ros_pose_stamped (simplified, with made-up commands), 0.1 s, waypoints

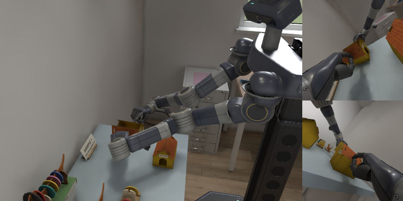R 572 -64 827, 31 75 -59, 23 54 81, 0, tips 32 78 95, 29 109 121, 5 40 64, -10 37 59, -22 37 55. L 579 153 856, 10 -37 -92, -23 89 -39, 0, tips 33 -78 95, 29 -109 121, 5 -40 64, -10 -38 59, -22 -37 54. Base. Camera 332 1019 1600, 13 -86 -48, -99 -17 3
right_pose: {position: {x: 0.5724, y: -0.0637, z: 0.8267}, orientation: {x: 0.177, y: 0.873, z: 0.446, w: 0.090}}
right_gripper: {position: 0.0000}
right_thumb: {thumb_x: 0.0324, thumb_y: 0.0783, thumb_z: 0.0948}
right_index: {index_x: 0.0291, index_y: 0.1094, index_z: 0.1213}
right_middle: {middle_x: 0.0054, middle_y: 0.0405, middle_z: 0.0641}
right_ring: {ring_x: -0.0100, ring_y: 0.0374, ring_z: 0.0589}
right_little: {little_x: -0.0222, little_y: 0.0372, little_z: 0.0546}
left_pose: {position: {x: 0.5786, y: 0.1526, z: 0.8564}, orientation: {x: -0.126, y: 0.972, z: -0.196, w: 0.027}}
left_gripper: {position: 0.0000}
left_thumb: {thumb_x: 0.0325, thumb_y: -0.0783, thumb_z: 0.0948}
left_index: {index_x: 0.0288, index_y: -0.1090, index_z: 0.1212}
left_middle: {middle_x: 0.0054, middle_y: -0.0403, middle_z: 0.0637}
left_ring: {ring_x: -0.0099, ring_y: -0.0376, ring_z: 0.0587}
left_little: {little_x: -0.0216, little_y: -0.0374, little_z: 0.0544}
base: {forward: 0.0000, left: 0.0000, turn_left: 0.000}

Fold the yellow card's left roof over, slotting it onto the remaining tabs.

right_pose: {position: {x: 0.5726, y: -0.0637, z: 0.8255}, orientation: {x: 0.171, y: 0.875, z: 0.444, w: 0.085}}
right_thumb: {thumb_x: 0.0332, thumb_y: 0.0776, thumb_z: 0.0941}
right_index: {index_x: 0.0290, index_y: 0.1084, index_z: 0.1217}
right_middle: {middle_x: 0.0054, middle_y: 0.0401, middle_z: 0.0648}
right_ring: {ring_x: -0.0102, ring_y: 0.0374, ring_z: 0.0587}
right_little: {little_x: -0.0218, little_y: 0.0369, little_z: 0.0558}
left_pose: {position: {x: 0.5731, y: 0.1366, z: 0.8616}, orientation: {x: -0.125, y: 0.972, z: -0.197, w: 0.025}}
left_thumb: {thumb_x: 0.0328, thumb_y: -0.0785, thumb_z: 0.0951}
left_index: {index_x: 0.0294, index_y: -0.1090, index_z: 0.1221}
left_middle: {middle_x: 0.0054, middle_y: -0.0404, middle_z: 0.0643}
left_ring: {ring_x: -0.0100, ring_y: -0.0375, ring_z: 0.0586}
left_little: {little_x: -0.0219, little_y: -0.0368, little_z: 0.0559}
base: {forward: -0.0003, left: -0.0005, turn_left: 0.000}
